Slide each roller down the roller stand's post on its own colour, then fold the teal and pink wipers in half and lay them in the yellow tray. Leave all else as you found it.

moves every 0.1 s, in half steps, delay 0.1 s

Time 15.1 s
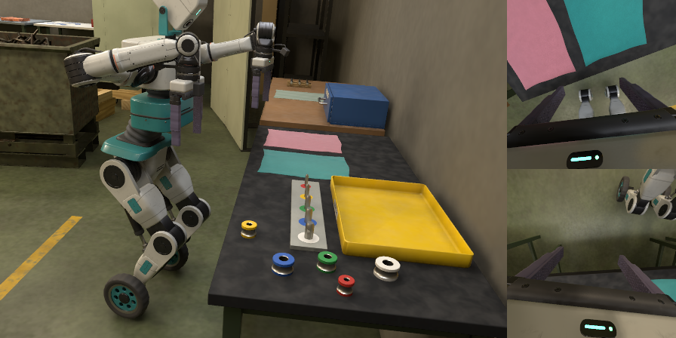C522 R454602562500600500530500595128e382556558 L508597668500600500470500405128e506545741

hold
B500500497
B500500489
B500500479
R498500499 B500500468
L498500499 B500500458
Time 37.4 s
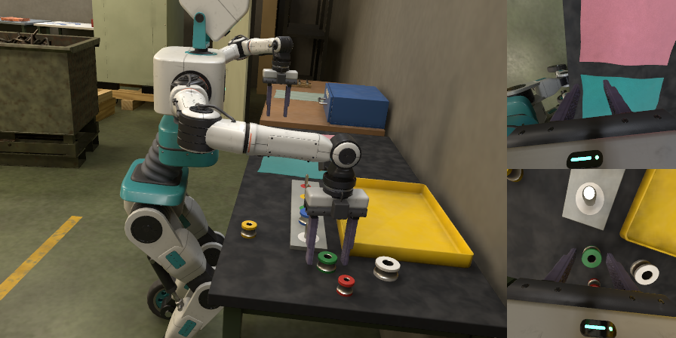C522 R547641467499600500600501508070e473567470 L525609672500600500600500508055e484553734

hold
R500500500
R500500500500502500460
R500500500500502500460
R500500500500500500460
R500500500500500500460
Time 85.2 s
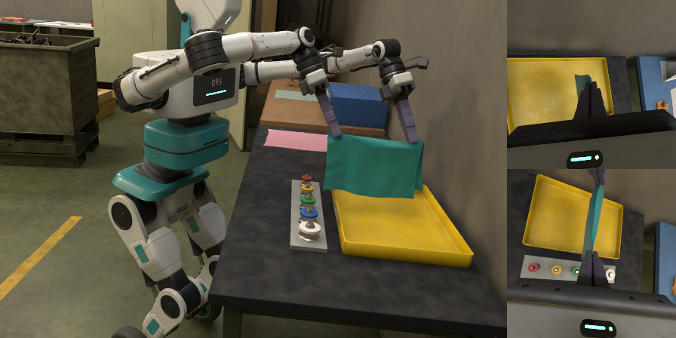C522 R559584534544586474491475404003e472533503 L610585529528580447492447415002e557551629

R546502473499498492500 L546504473476494496500
R546506476 L546506476478494497500
R541518480501498496500 L541518480483496496500
R532534486501498496500 L533534484490498498500
R519546494501500496500 L520546492
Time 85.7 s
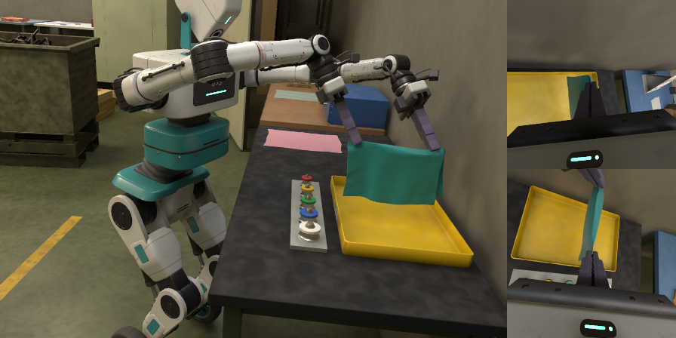C522 R572589527549583475491476403003e476538503 L622589523533569435493433426002e558559627

R508552506502500497500 L509552501500500500500
R502556514 L505554511503500500500
R503554517503500500500 L505554518504502501500
R504552530506500499500 L505556531508502503500
R506552543508500499500 L507552542510502502500
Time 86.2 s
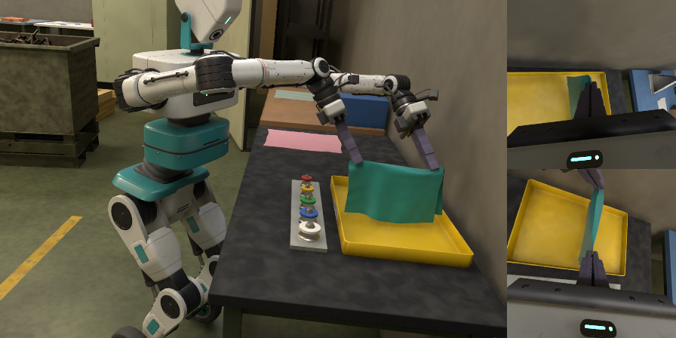C522 R574603531551583477491479403003e478545503 L624604527531571437493435424002e559566630

R507552549508498499500 L509552550512504504500
R509552550510498497500 L510552551512504504500
R509550550510500497500 L510550549512504504500
R508548552508500499500 L507550549514504505500
R507550549508500499500e520520524 L509550550512502504500
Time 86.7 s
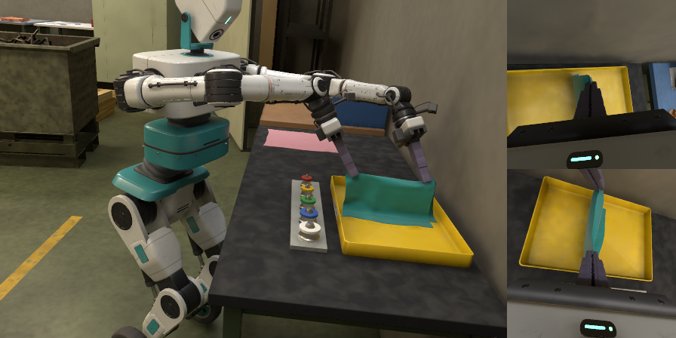C522 R576616543552584483491486401003e482552506 L626617539527578444492443418002e560569635

R509550550508500499500e515522520 L510552551512502504500
R509550550510500497500 L510552549512504504500
R507550549510500497500 L510550549512502504500
R508546547508500499500 L508548547512502504500
R507540546506500499500 L508542547512502504500
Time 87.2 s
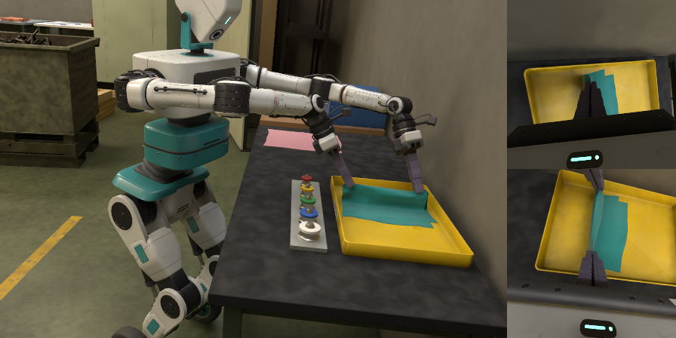C522 R578631558554584491491495401003e488561514 L629632554523585453492453412002e561574639

R506532541504500498500 L507532542
R504524537 L504524537
R504518537 L504518537
R504514537 L505514535
R503512534 L503514534
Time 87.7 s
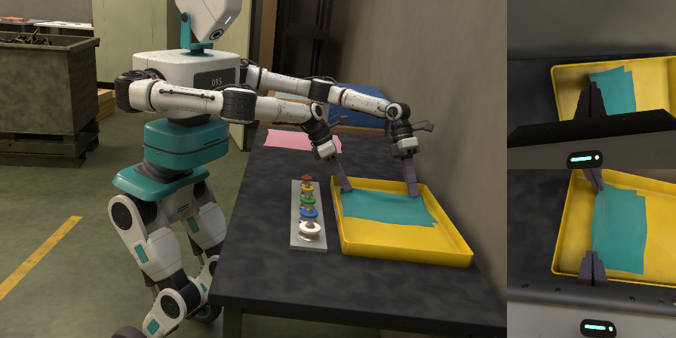C522 R580637569554584492491497400003e492565521 L630638564522587455492456411002e561576646

R501512530502498501513 L503512531502500501514
R502508518 L502508518
R500502507
L500500500
hold
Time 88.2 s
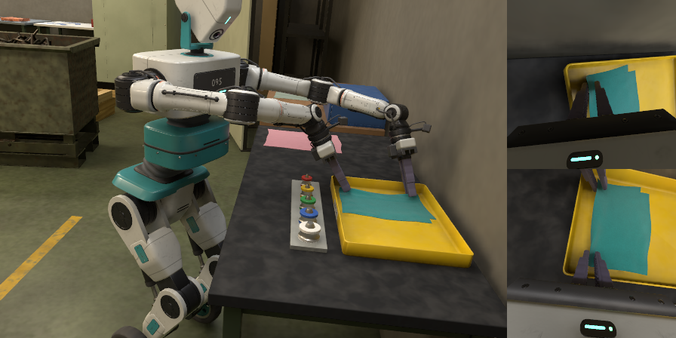C522 R580639573554584493492497400016e493567524 L630640568521587456492457410016e561577649

hold
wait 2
R489482502496496499500 L494482508499498502500
R478462504493492500500 L490462518498494503500
R473450503494490501500 L491448523498492503500
R477446501494492501500 L492446519499492504500
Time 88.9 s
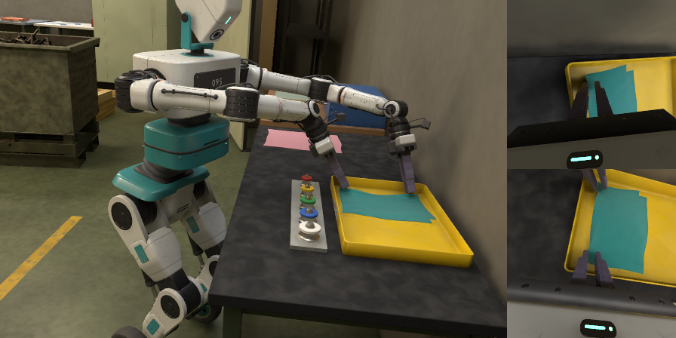C522 R577633573555583492495494400016e492562522 L629634571521587456496455411016e561574654

R487434501496494502500 L495434511
R492424504 L497424508
R493430510 L496430512499498502500
R494448515500496500505 L494448523502496501505
R498468510500488503500 L493468534509488501500
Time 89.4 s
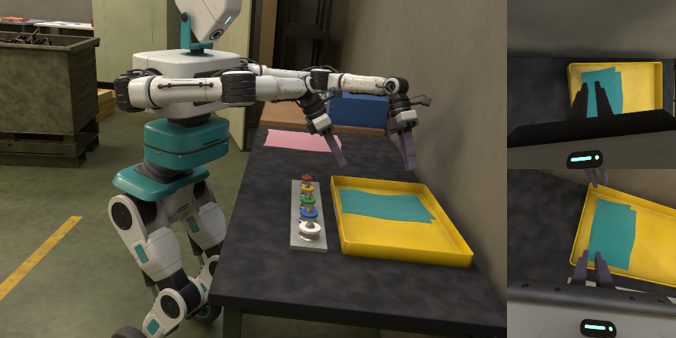C522 R573616575554584493500492400016e490552521 L628617575522587456500455411016e561567658

R498484499503480507510 L491484540518478503509
R500494493504474508500 L490494542520474502500
R501500496503472507515 L489498544522474503505
R504502498501474508500 L488502545521474505500
R504504498501474508504 L486502544520474507505
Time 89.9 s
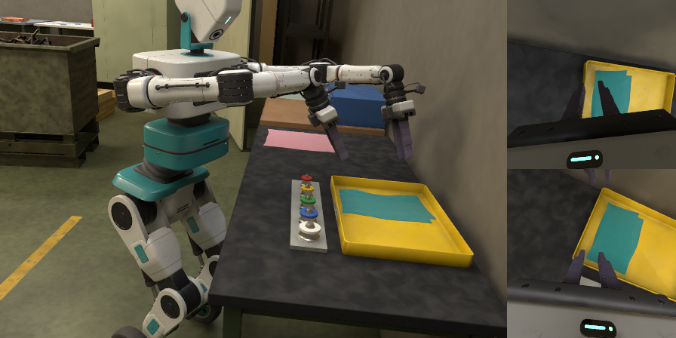C522 R573613575549587506521494402031e489554516 L625613586527593476520470407030e561562660

R504504498501472508500 L484504543520472507500
R506504499501472508505 L483504542519472508504
R508506499500474507500 L483504542520474509500
R508506499500474507504 L483504542520474509505
R509506501499474509500 L481504538518474510500
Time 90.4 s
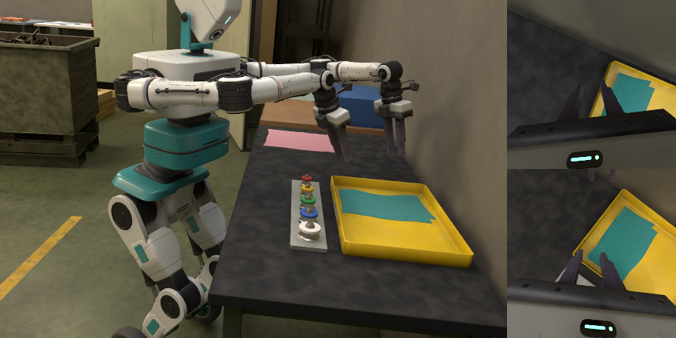C522 R575614574539590517545498411044e489558517 L621614598523597500545489411045e561559657

R508504503500476507500 L482506536515476510500
R505502503499486504500 L489504522510486507500
hold
hold
hold
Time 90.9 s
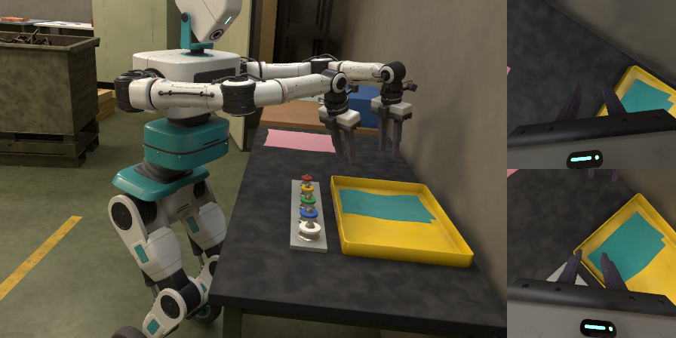C522 R576614575532592522557500418044e491559520 L618615603517598511557500418044e561559655

B500500501
B500500506
B500500515
R500500500 B500500526
L500500503 B500500537
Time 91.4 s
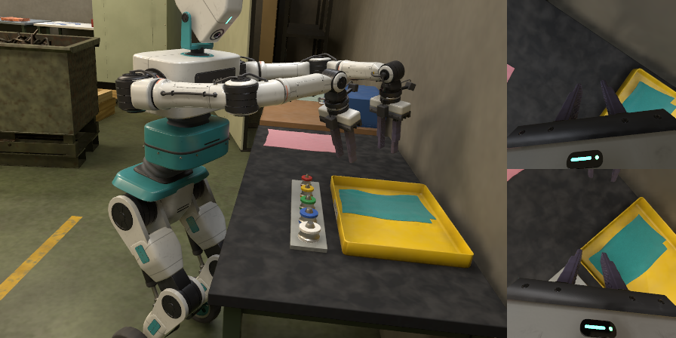C522 R577614580531592523560500420044e495559522 L618615611516598512560500420044e559559660

R500500503500498500500 B500500547
L500500503 B500500555
L499500502500498500500 B500500562
L499500502 B500500569
L499500502 B500500574
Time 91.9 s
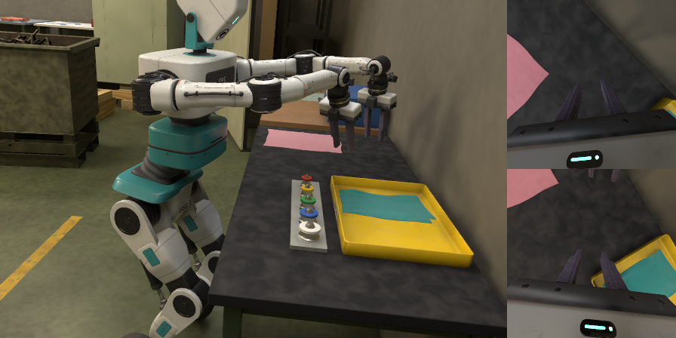C522 R580615607526592529575500434044e507559532 L613615644513598515575500434044e548559678

R499500502 B500500577
B500500578
B500500578
B500500577
B500500575
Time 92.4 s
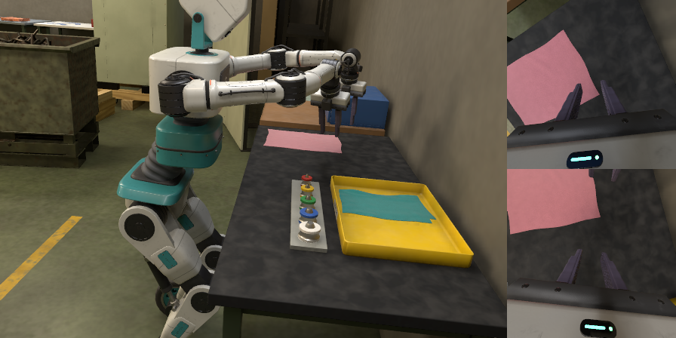C522 R572615651515592536592500461044e528559560 L592615697508598518592500461044e516559711

B500500570
B500500564
B500500556
B500500548
R501500498 L501500498 B500500539
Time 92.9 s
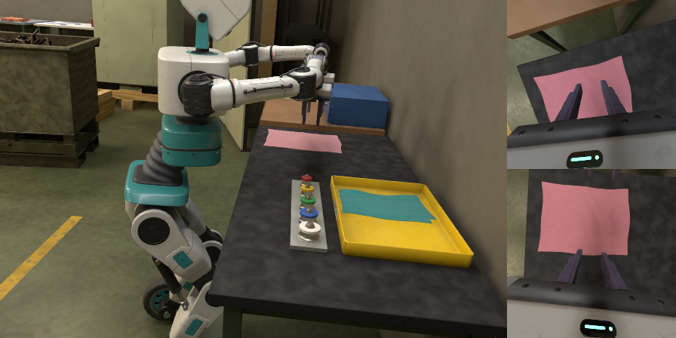C522 R557615680507592538599500483044e536559581 L566615730504598520599500483044e490559726

B500500529
L501500498 B500500518
R502500497 L502500497
hold
hold
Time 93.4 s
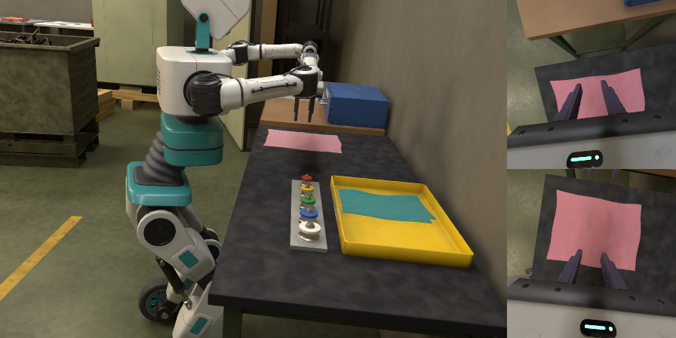C522 R553615686505592539599500489044e538559586 L559615736502598520599500489044e483559728

hold
hold
R502524497 L502524497
R506550492 L505550493
R510572490 L505572493
R510580490 L507580493
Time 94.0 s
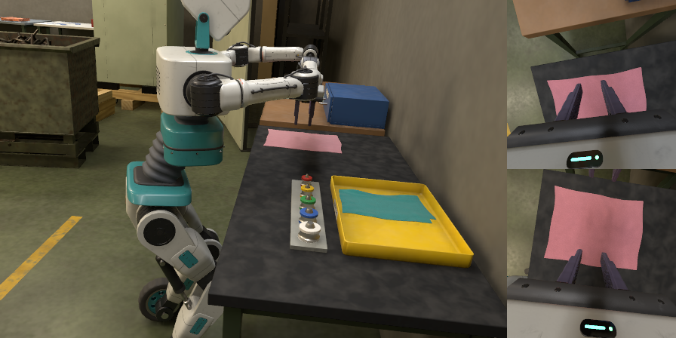C522 R554622685505592539599500489044e539564584 L560622735502598520599500489044e484563728

R506578492500498500500 L505578493
R503568495 L503568495498500499500
R502550497 L501550498
R501534498 L500534500
R500524500 L500524500
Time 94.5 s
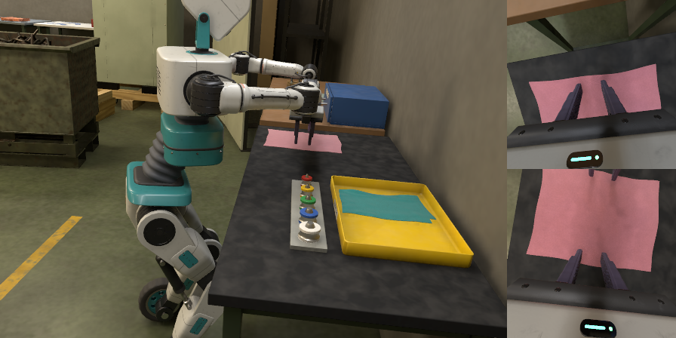C522 R555639683504592539599500490044e539573583 L560640734502598520599500489044e484570728

R500518500 L502518501
R500510500 L500510500
hold
L500504500
hold
R500506500499500502494 L500504500500500500493
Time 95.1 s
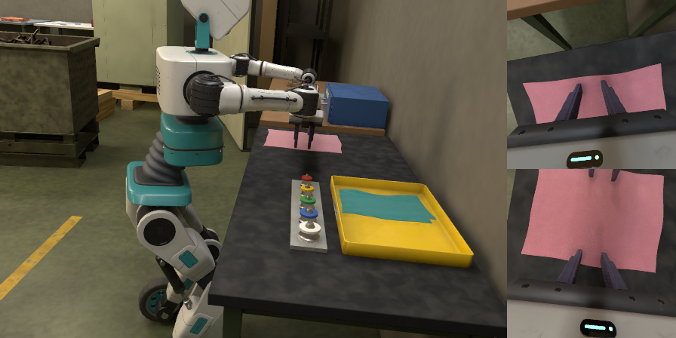C522 R555642683504592539599500490044e539574583 L560643734503598520599500489044e484571727

R500508500497500500500 L500506500502498501500
R500508500496500499490 L500506500503498500490
R498508499497500500492
R501506498499500502490 L500506500500500500490
L502506501499500502490
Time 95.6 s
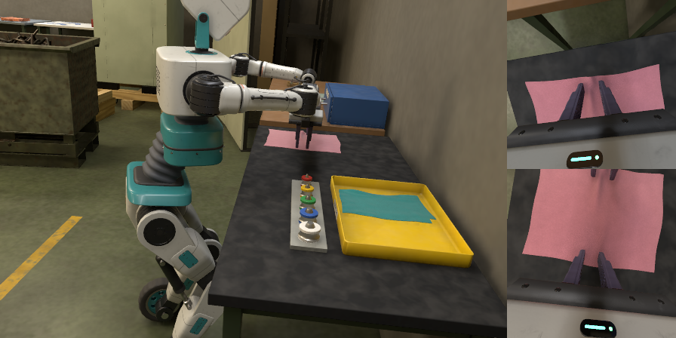C522 R555642684504592538599500490024e539574584 L560643734503598521599500490029e484571727

R501506498500500500492 L502506501499500502490
hold
R500506500500500500494 L500506500498502499490
hold
R500506500500500500495 L500506500499500502495
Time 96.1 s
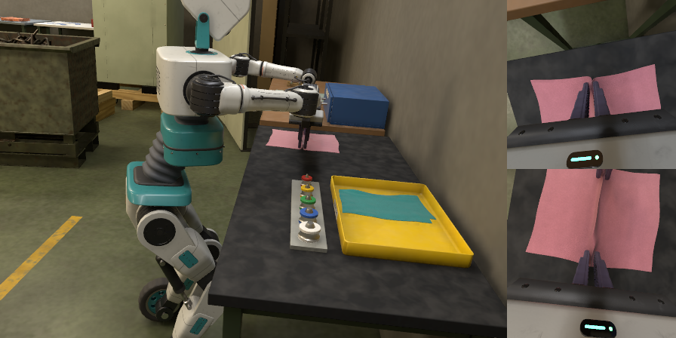C522 R555642684504592539599500490011e539574584 L561643734503598520599499489010e484571728

R500506500500500500495 L500506500499500502495
hold
L500506500497500500500
hold
R500506500502500501500 L500506500500500500490
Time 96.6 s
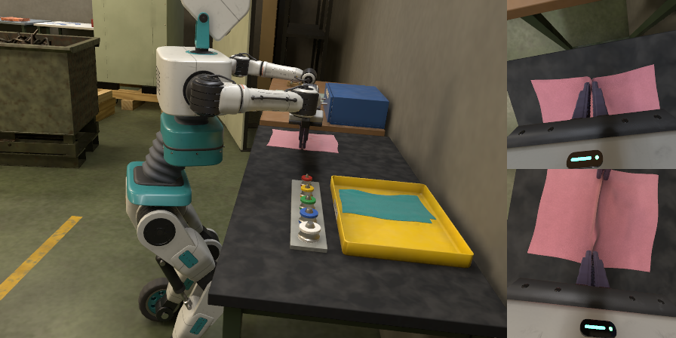C522 R555642684504592539599500490003e539574584 L560643734502598519599500489006e484571727

R500504500 L501504498500500500500
R500502500 L501502498497500500500
R500500500 L500500500
R500494500 L500494500500500500500
R500486500497500500500 L502486501503500500500
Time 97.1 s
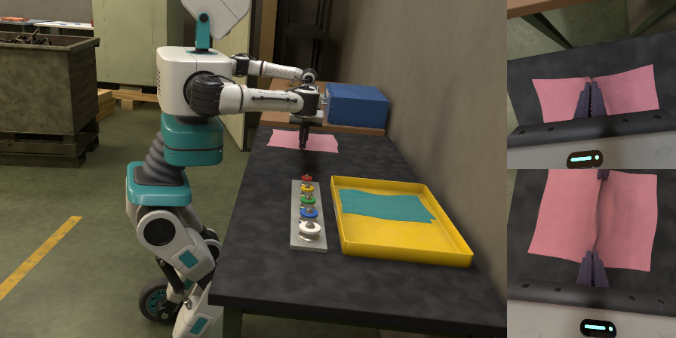C522 R555641684504592540599500490003e539574583 L560642734502598518599500489003e484570727

R501476498 L502476501
R500470500 L502470501
R500478500 L500478500
hold
hold
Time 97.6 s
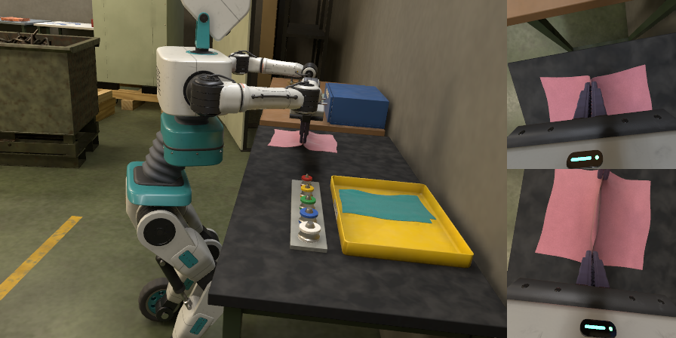C522 R555636684504592539599500490003e539571583 L560637734502598519599500489003e484568728

hold
hold
R498478499498502499500 L502476501501500498500
R498452499500504497500 L502452501502502497500
R497430500501504496500 L503428500501504496500
R496420499499504494500 L503418500499504494500
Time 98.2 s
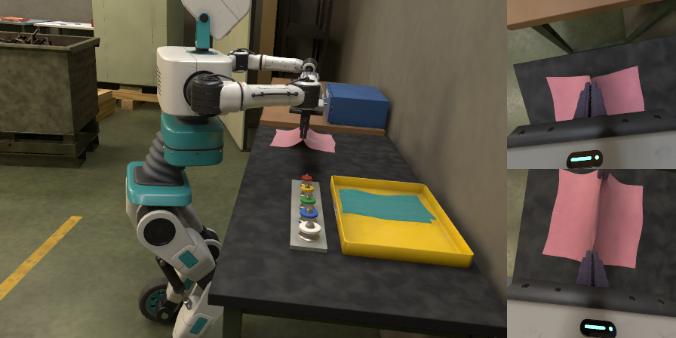C522 R555627684506592539599498488003e539566583 L561628734505598520599498488003e483564728

R496412499499506494500 L504412501499504494500
R494408498498506496500 L504410498502506494500
R497410490498504496500 L507410490502506494500
R499414480499506494500 L511414478502506494500
R498426462499514494500 L520424458500512493500
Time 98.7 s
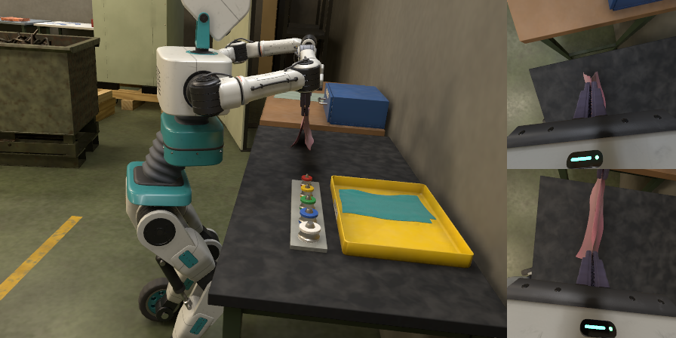C522 R554603682513592537598493483003e538552582 L563604732512597520598492483003e482555728

R495440448499520492500 L530438440499520492500
R494456439499524492500 L536456428500524490500
R493468434497526493500 L539468420498526489500
R497474432496526492500 L539474417498526489500
R497476432496526492500 L540476416498526489500
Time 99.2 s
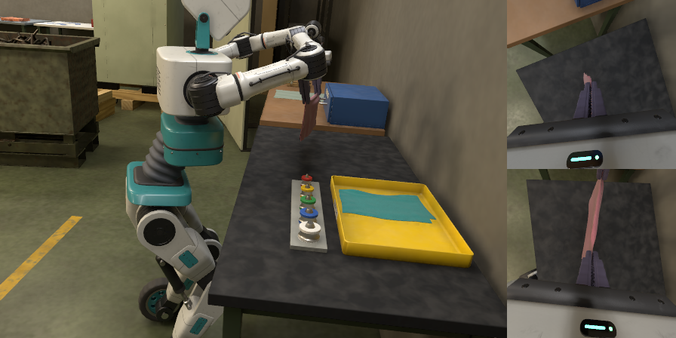C522 R553591665528590532591485461003e540541570 L572591712524596515591483462003e487550723

R494478435496526492500 L538478414496526488500
R496478436495526494500 L538478414495526489500
R497478439495524494500 L536480418497524490500
R498480444495522494500 L531482424497522490500
R498484454493518495500 L525484437496518492500
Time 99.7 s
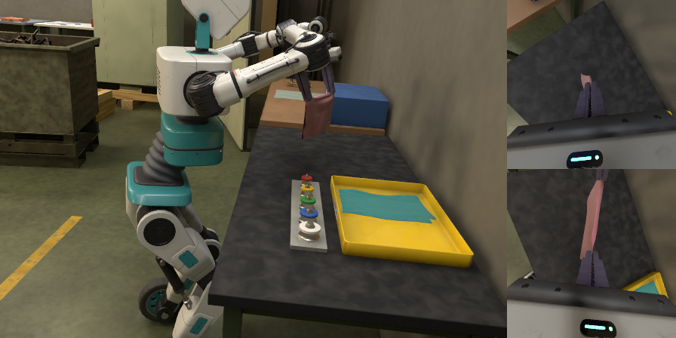C522 R552585648541589521579478442003e538533561 L582586689535593505578474443003e494549715

R499488467495514497500 L518488454496514495500
R500494483 L512494476498508496500
R499500494497502500500 L505498493
L500500500
hold
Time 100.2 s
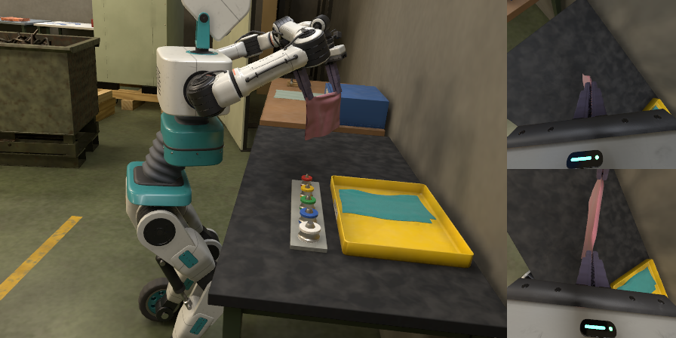C522 R551583644543589516574475438003e537531559 L584584683538593501574471439003e496548713

hold
hold
B496500496
B487500486
B474501472
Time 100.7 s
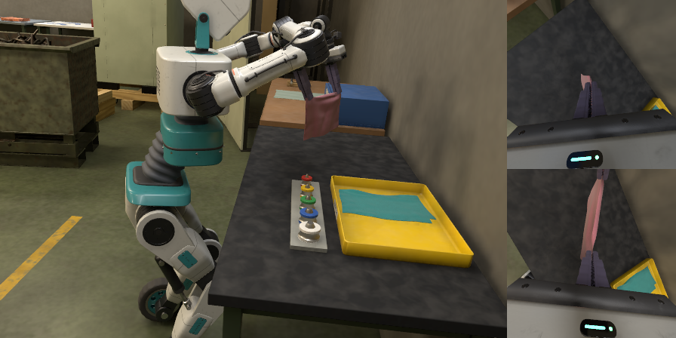C522 R550584642543589515573475437003e534531558 L584584680537593500573471438003e495548711

L498496496 B461501458
R498496496 B450502447
R498498496 L500498497501502498500 B443503439
B439504435
R497500500500502500500 L500500500 B437504433
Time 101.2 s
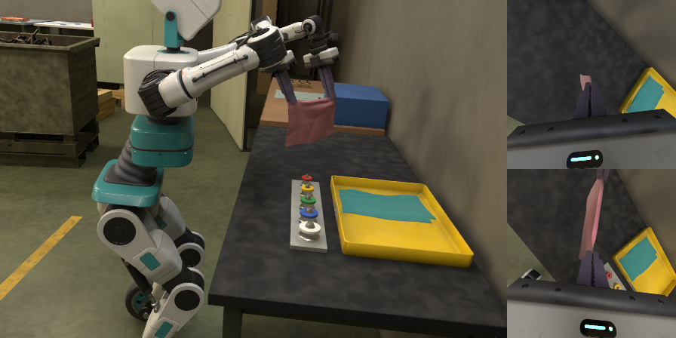C522 R529583614546589506559475423003e496531535 L569584645537593493558471424003e489548693

R500500500 B439504435
B444503439
B451503447
L502502501500500500500 B460502457
R500500503500500500500 B472501470
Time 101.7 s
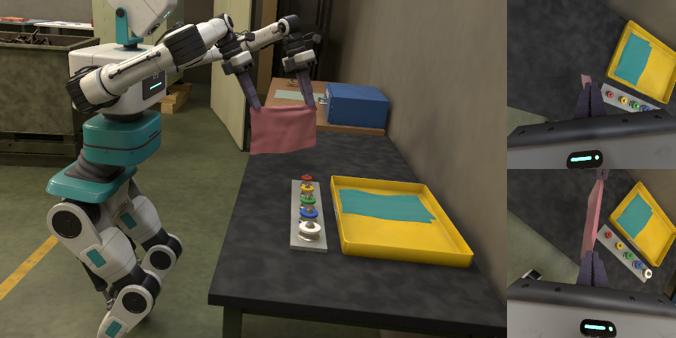C522 R499583590546589496541475412003e451531520 L546584612535593485541471413003e478548676

L503502502 B486500484
R503502502 L505502503 B500500492
B513500488
B525499474
R503502495 B536498459
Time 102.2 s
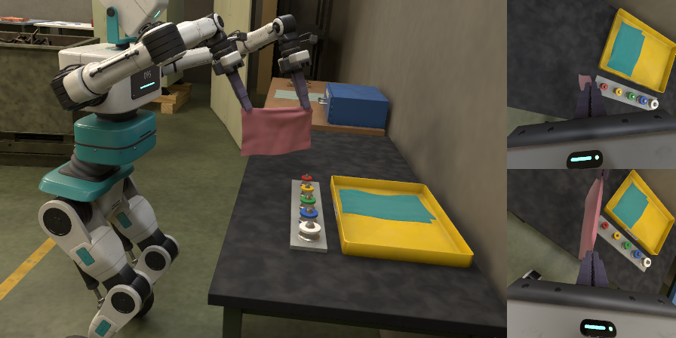C522 R498583585546588494536475410003e446531518 L546584604534592483536470412003e480548673

R502502494 L502504494 B546498448
B555497439
B560496433
L502500497 B563496429
R500500497 B563496429
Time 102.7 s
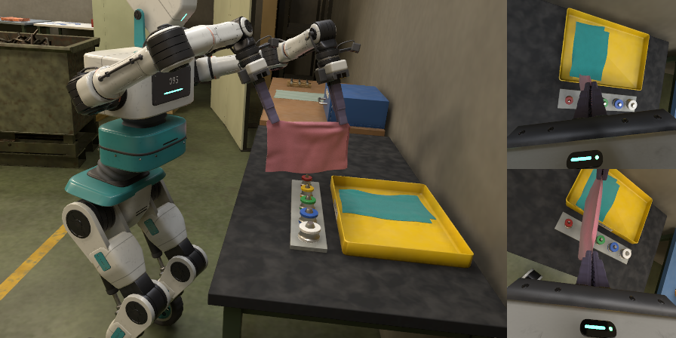C522 R519583550544589484516475404003e453531498 L569584559529593476516471406003e517548643

B560496432
B554496439
B547497447
B537499458
L500498503 B525500471
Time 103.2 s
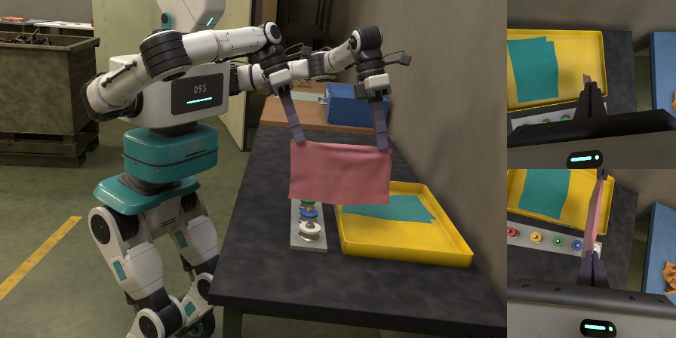C522 R532584508538589474492476403003e455531471 L583584503523593470493471404003e556548593

B513500486
R498496506 L500498507
hold
hold
hold
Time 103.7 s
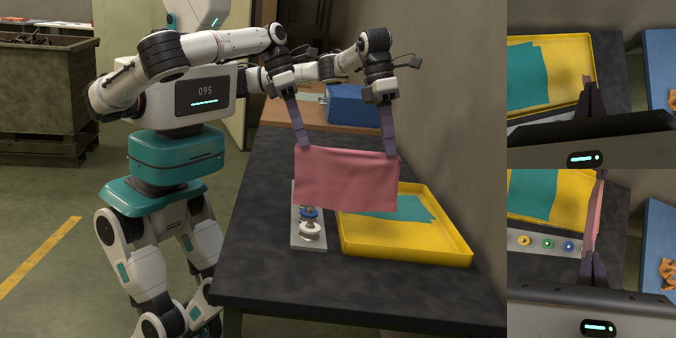C522 R533583504538589473490475404003e455531469 L584584499522593469490471405003e559548589

hold
hold
R517500490 L519500491494500498500
R538502478500498497500 L538500478485498497500
R557504467499498494500 L557504467479498495500
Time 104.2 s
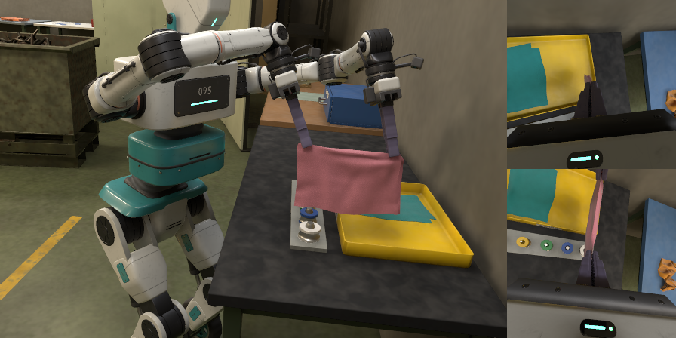C522 R537583502539588473490475404003e456532469 L588584496523591465491466406003e559549589

R570504459499498492500 L572502460475496494500
R575502455499496492500 L576502458472496495500
R573502456500496493500 L573502459473496493500
R564502462500498493500 L564504464476494493500
R553502469499498492500 L553500469477494494500
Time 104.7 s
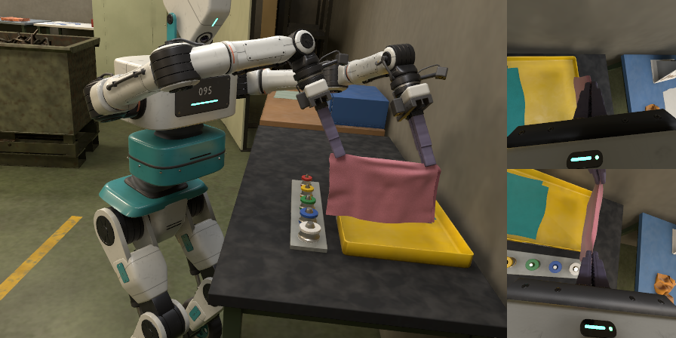C522 R554584491544586474491475404003e460536470 L605585487528581448492448415003e560554588

R550500471499496492500 L550500471479496495500
R548502473500496493500 L548504473481496496500
R547512475499498494500 L546512473482496497500
R542522478499498494500 L542522478485496497500
R530538489 L531538487
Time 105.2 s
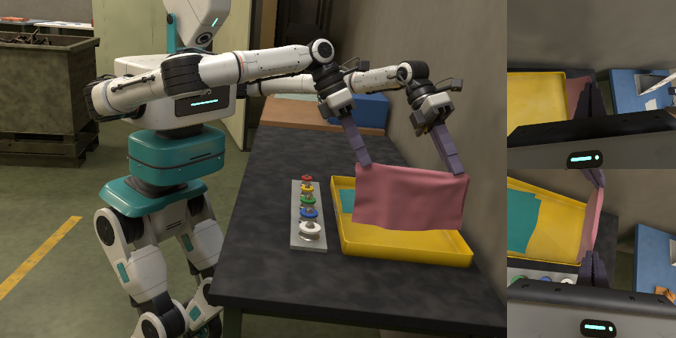C522 R568587484549583475492475403003e466542473 L619588479532569435494434426003e560561585

R517550497502500497500 L517550497498500499500
R508556506 L508556506
R502558511504500498500 L504558512504500501500
R503558524504500498500 L504556525508502503500
R505554538507500497500 L505554538509504504500
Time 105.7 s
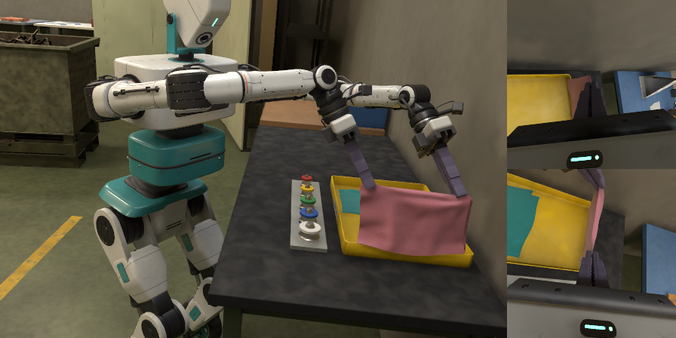C522 R571602486551583477491478403003e468549472 L622603481532571437493435424003e561567587

R507552549508500499500 L507554549510504502500
R506554553508500499500 L508554552512504504500
R506552553508500499500 L508552552512504504500
R508552552508498499500 L508552552512504504500
R508552552510498497500 L508554552514504505500
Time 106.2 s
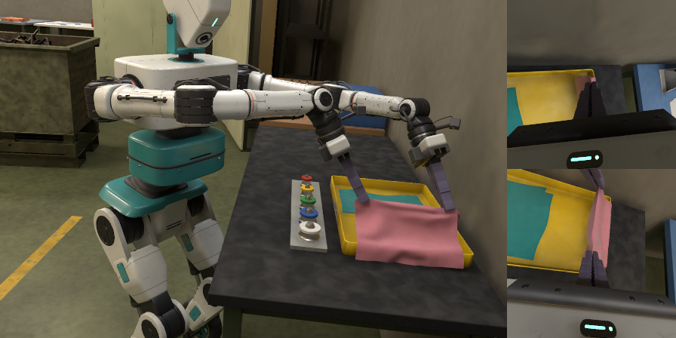C522 R572615498552584483491485402003e471555474 L623616494528577443492443418003e563571593

R506552553510500497500 L508554552514502505500
R508552552508500499500 L508552552512502504500
R506552553508500499500 L508552552512504504500
R506550551510500497500 L508552552512504504500
R505546548508500499500 L505546548512502504500
